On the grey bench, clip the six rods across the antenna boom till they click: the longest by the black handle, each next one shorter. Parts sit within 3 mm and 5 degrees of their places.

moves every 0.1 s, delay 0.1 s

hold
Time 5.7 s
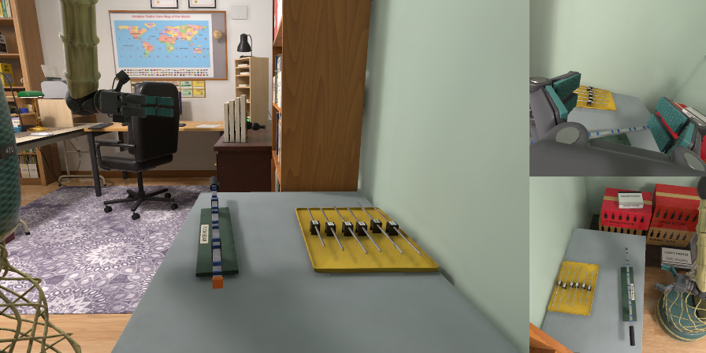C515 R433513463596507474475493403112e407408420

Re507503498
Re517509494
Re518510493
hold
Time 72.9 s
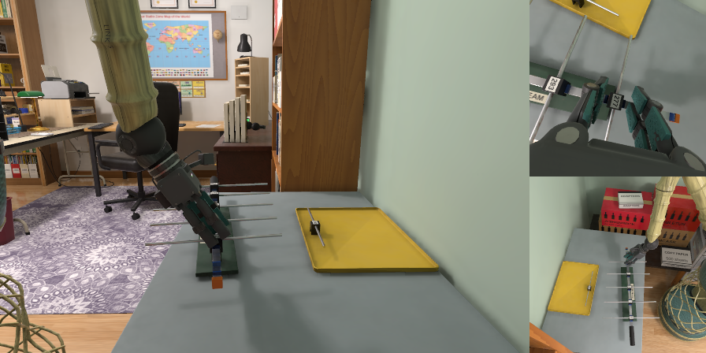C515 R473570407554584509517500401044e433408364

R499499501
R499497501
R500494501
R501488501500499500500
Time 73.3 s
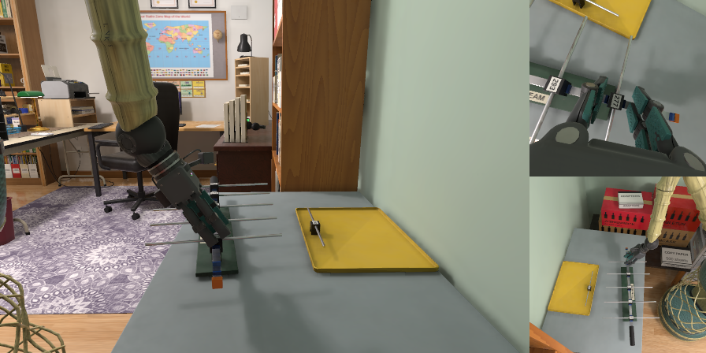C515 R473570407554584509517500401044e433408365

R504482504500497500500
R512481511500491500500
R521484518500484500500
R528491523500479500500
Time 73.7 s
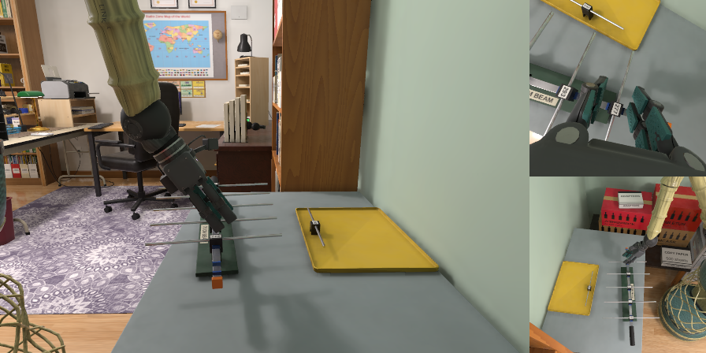C515 R477563410553584514526500404044e427403364

R532496526500477500500e508508490
R532499527500475500500
R532499528500474500500
R532500527500475500500
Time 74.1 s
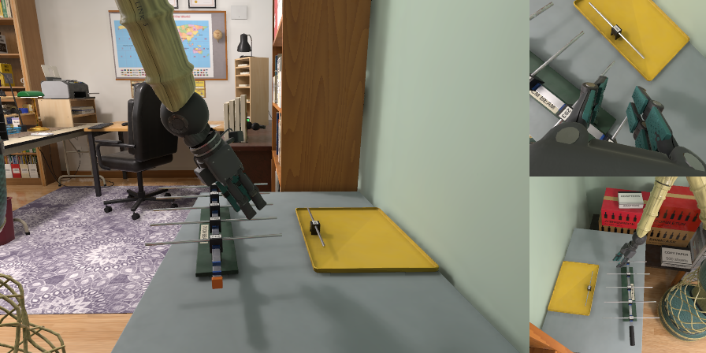C515 R491561422544584531558500419044e429406360

R532501527501476500500
R532500528501475500500
R532500527500475500500
R532500527500475500500
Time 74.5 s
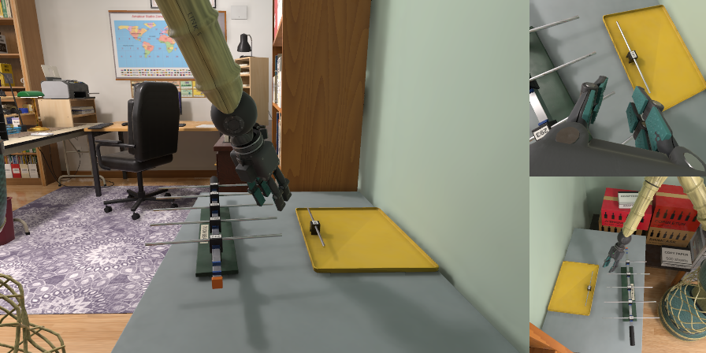C515 R504561433529584545584500446044e438415354

R532502527501475500500
R532509526501475500500e533546487
R532517525501476500500
R531528525501479500500
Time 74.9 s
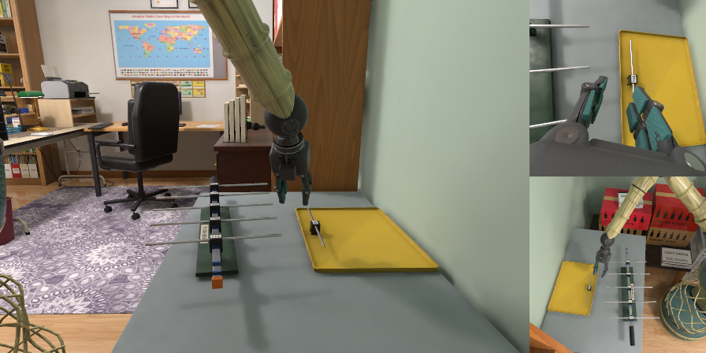C515 R518563445510585552598500481044e450430351

R528533524501483499486
R524530520501489499500
R519521516501495499500
R511512511
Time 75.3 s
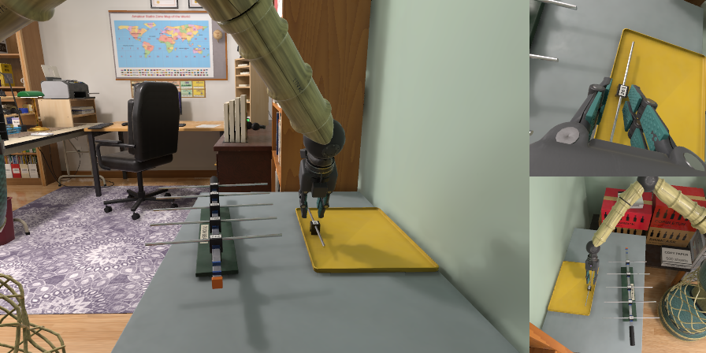C515 R530576454498584554600500503030e464451356

R506506506
R502503502
R501501501
R500500501500500500500
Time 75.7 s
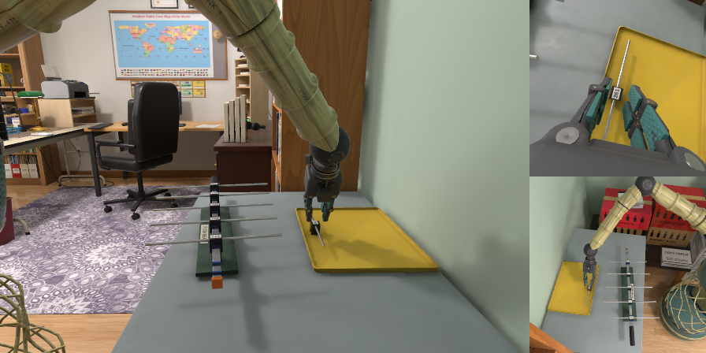C515 R532578457498584554600500503030e466455359

hold
hold
hold
R499501501
R499504503
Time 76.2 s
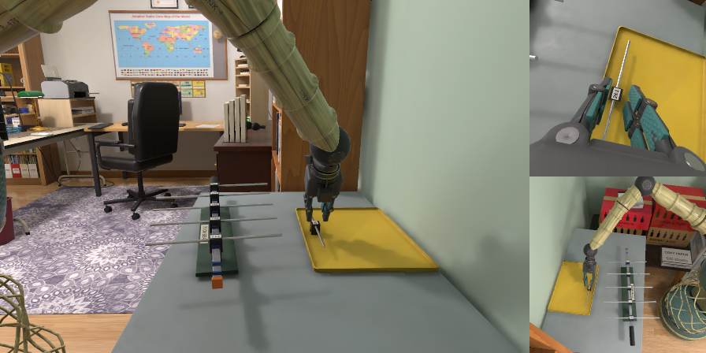C515 R533578457498584554600500503030e467456359

R499510508
R499514510
R498512509
R498507505
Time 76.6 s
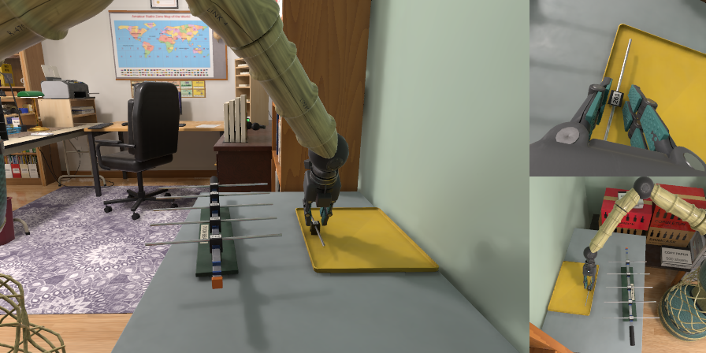C515 R532583460498584554600500503030e468458362

R499502502
R500500501500500500470
R500500501
hold
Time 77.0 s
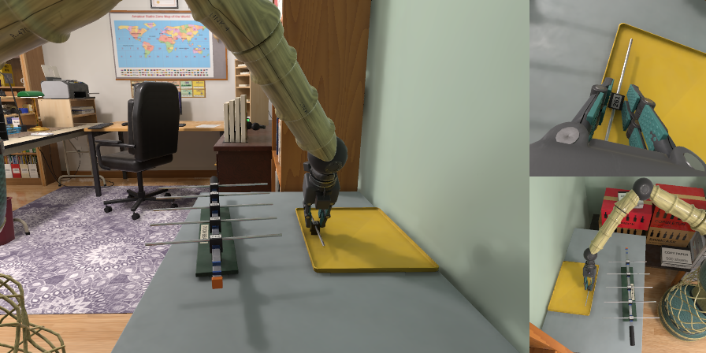C515 R532584461498584554600500503023e469459363

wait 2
R499499500
R499495500
R498485498500501500500e496491493
R496473495500503500500
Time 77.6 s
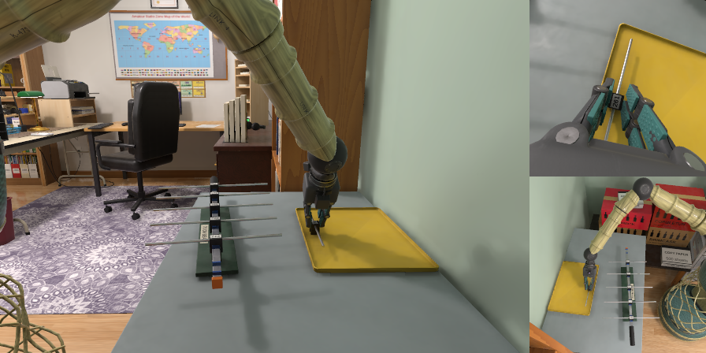C515 R532584461498584554600500503023e468459363

R488464485500507500500
R480461474500512500500
R474462466500516500500e468453470
R472466462500518500500
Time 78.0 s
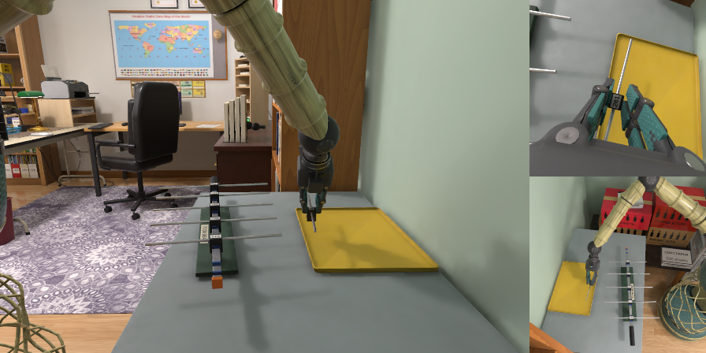C515 R527570454505584555600500492023e461445355

R470476459500521501500
R470486458499523501500
R470494458499525501500
R469498457499526501500
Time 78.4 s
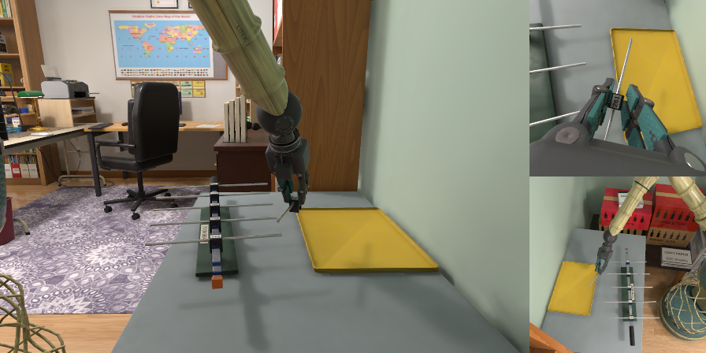C515 R515559436521583551593500462023e446425346

R469500456499526500500
R469500456499527500500
R469500456499527500500
R469500456499526501500e475474516
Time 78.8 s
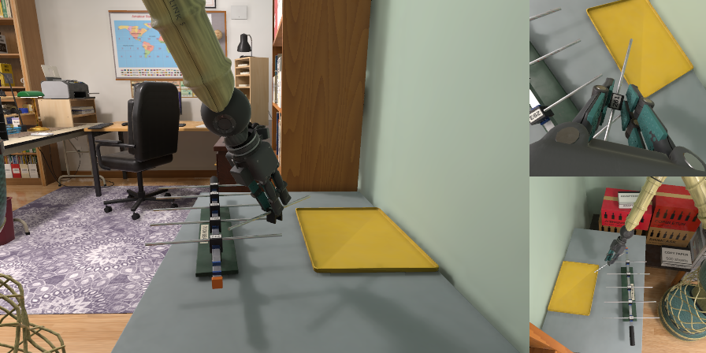C515 R502559417539583539571500429023e433412346

R469500456499527501500e477477518
R469500456499527500500e480480516
R470502458499524500500e484485511
R473504461499521501500e489491504
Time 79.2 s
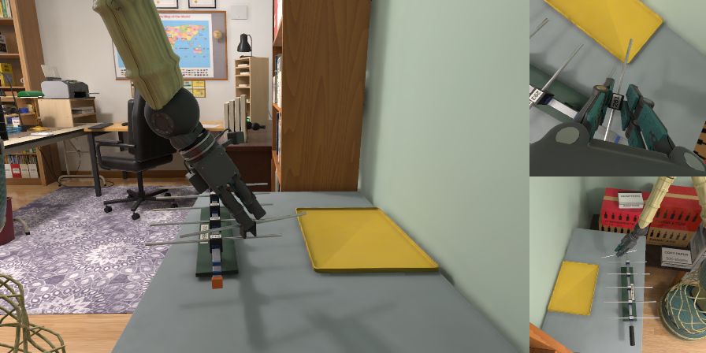C515 R489559398551583522538501407023e423403349

R477509467498514501500e496499495
R482512475499508500500e502505488
R489511485e505507489
R494508492e505506493
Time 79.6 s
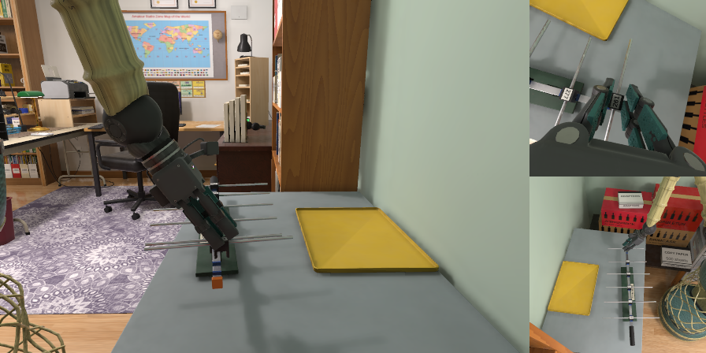C515 R479561385554584510518500402023e420402346

R498504497e503503498
Re502501500
hold
hold
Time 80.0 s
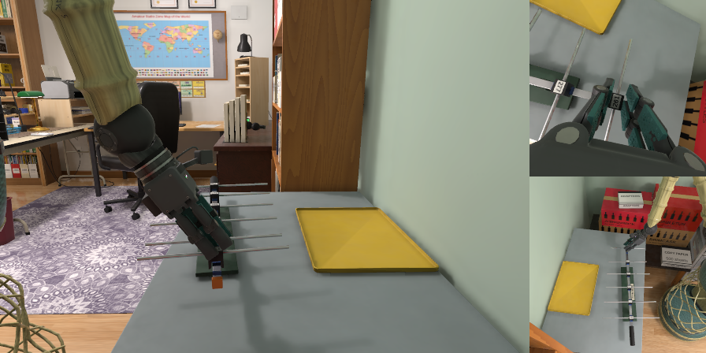C515 R477564382554584509516500401023e421404344

hold
R500501501
R500502502499500501500
R500504502
R500505502
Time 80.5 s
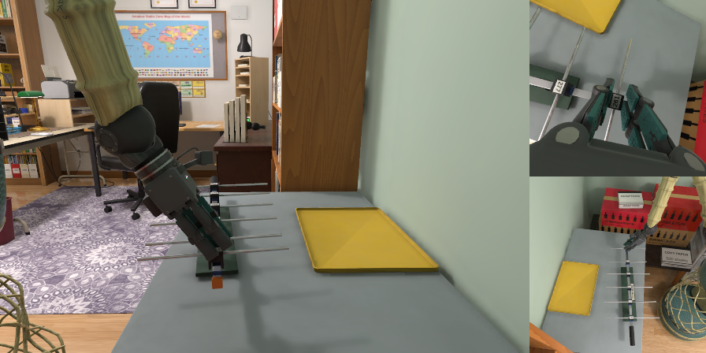C515 R477565382554584509516500401023e422404345

R500505501
R500505500
R500505500
R499505500
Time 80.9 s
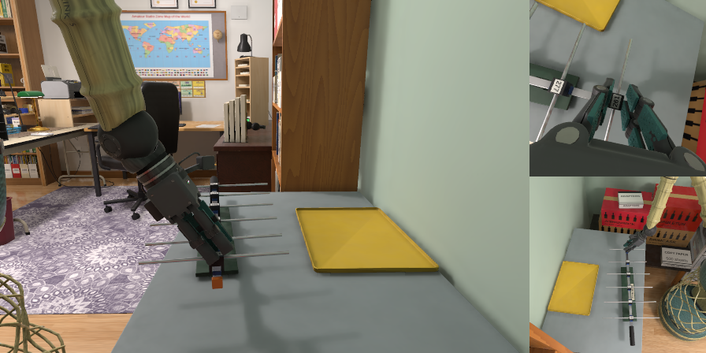C515 R477567382553584508516500401023e425406345

R499505500
R500505500
R500506500
R499506500
